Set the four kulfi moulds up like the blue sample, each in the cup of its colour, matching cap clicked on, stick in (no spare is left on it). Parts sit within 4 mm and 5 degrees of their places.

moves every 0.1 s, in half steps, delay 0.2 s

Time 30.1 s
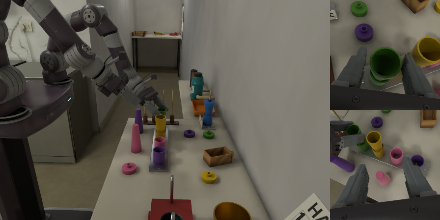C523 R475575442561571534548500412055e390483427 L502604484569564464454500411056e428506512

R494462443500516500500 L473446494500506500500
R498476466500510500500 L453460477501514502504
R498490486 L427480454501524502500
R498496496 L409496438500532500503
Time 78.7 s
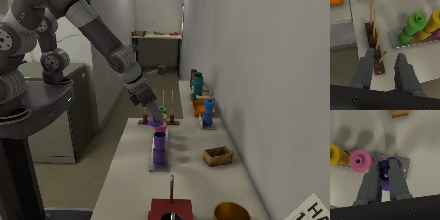C523 R494589430546588515531500405017e417491425 L477583516562574474462499407034e397487526

R497506499500502500500
hold
hold
R512506508499500498500 L505512496502500499497
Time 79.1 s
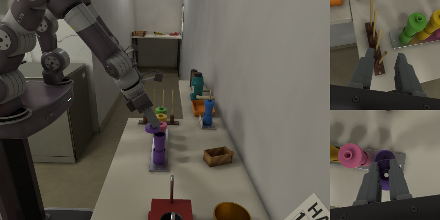C523 R494592429545588514530500405017e418492425 L477583516562574474462499407034e397487526

R527516512 L514526492502500499491e529518500
R529526511 L522538490e542520497
R522528510e516512502 L524542489502500499497e540528497
R510526507 L519536489
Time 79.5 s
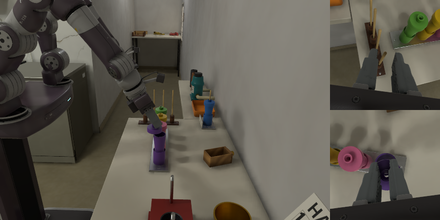C523 R497594431546588514530500405017e423495426 L479587515562574475462500407025e402490526

R501520502 L512524492
L505512496
hold
R497502499
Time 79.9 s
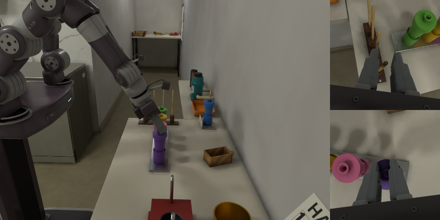C523 R500600432546588514530500405018e426498426 L484594513562574475462501407022e408495525

L498498501502500499478
hold
hold
hold
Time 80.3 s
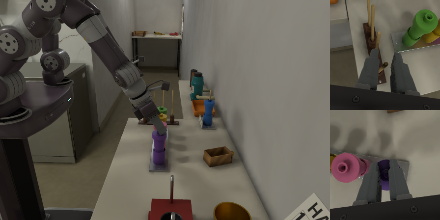C523 R500600432546588514530500405017e426498426 L484594513563574476462502407006e407495525

hold
hold
R498510501
R498518501
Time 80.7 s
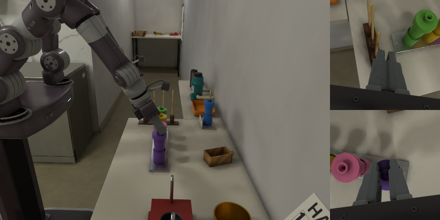C523 R500600432546588514530500405017e426498426 L484594513563574476462502407004e407495525

R496524502
R498526501
R498528501
hold
